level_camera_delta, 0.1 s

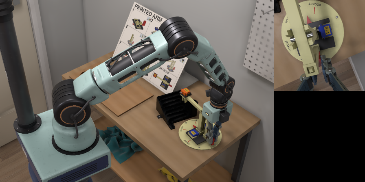R 299 1165 1100, 0 100 0, 86 0 51, 12. Base. Camera 1211, 0 64 77, 100 0 0

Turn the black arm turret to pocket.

R491500495499517500488 B500500500
